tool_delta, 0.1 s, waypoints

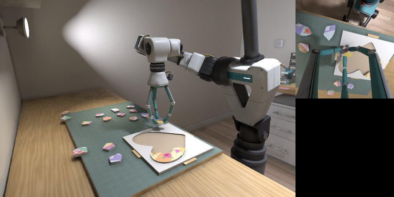R 38 301 704, 1 100 -2, 26 -2 -97, 28, tips 0 -19 199, 18 11 199, -18 11 199. Base. Camera 1169, -1 28 96, 100 3 0

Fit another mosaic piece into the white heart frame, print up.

R523597509499500523485t500507498i489496497m511495497 B500500500
